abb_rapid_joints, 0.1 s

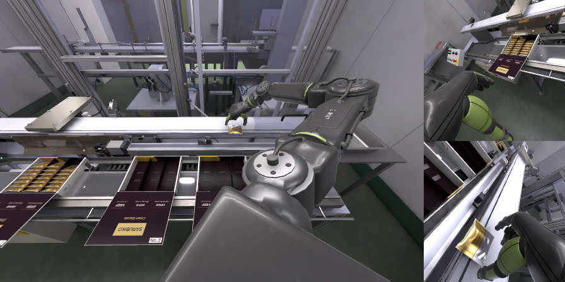R joints 66 109 -88 83 139 -48 -87, 299 -636 155, 12 -17 -98, 83 56 0, 57, tips 16 -3 124, 15 95 125, 7 43 74, -10 40 66, -21 39 60. L joints 82 59 -49 120 71 -101 51, 449 253 360, 0 0 -100, -100 0 0, 96, tips 15 12 123, 21 -106 124, 4 -106 125, -13 -107 122, -28 -104 102. Torso joints 388. Base. Head -56 45. Camera 66 -69 624, 40 -58 -71, -83 -56 0
T_ROB_R: MoveAbsJ [65.9,109.1,-88.4,82.8,138.8,-48.1,-86.5], vmax, fine, tool0;
T_ROB_R: g_MoveTo 57.1;
T_ROB_R: Set_thumb [15.7,-2.9,124.5];
T_ROB_R: Set_index [15.1,95.2,125.4];
T_ROB_R: Set_middle [6.6,43.3,74.2];
T_ROB_R: Set_ring [-9.6,40.0,66.0];
T_ROB_R: Set_little [-21.2,39.5,59.8];
T_ROB_L: MoveAbsJ [81.9,58.8,-49.0,119.9,71.4,-100.8,51.2], vmax, fine, tool0;
T_ROB_L: g_MoveTo 96.0;
T_ROB_L: Set_thumb [15.1,12.0,123.1];
T_ROB_L: Set_index [21.1,-105.7,124.2];
T_ROB_L: Set_middle [4.0,-106.2,125.3];
T_ROB_L: Set_ring [-12.5,-106.9,121.5];
T_ROB_L: Set_little [-28.1,-104.4,102.2];
Set_torso [387.5];
Set_base [0.0,0.0,0.0];
Set_head [-55.9,45.0];

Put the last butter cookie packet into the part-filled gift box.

T_ROB_R: MoveAbsJ [66.0,112.7,-89.7,89.0,139.1,-45.7,-86.2], vmax, fine, tool0;
T_ROB_R: g_MoveTo 55.6;
T_ROB_R: Set_thumb [15.4,-2.1,124.7];
T_ROB_R: Set_index [14.9,94.7,125.6];
T_ROB_R: Set_middle [6.6,43.1,73.9];
T_ROB_R: Set_ring [-9.7,40.1,65.3];
T_ROB_R: Set_little [-20.9,39.5,59.9];
T_ROB_L: MoveAbsJ [82.0,58.7,-49.0,119.9,71.4,-100.9,51.3], vmax, fine, tool0;
Set_base [0.0,-0.1,0.0];
Set_head [-55.8,45.0];
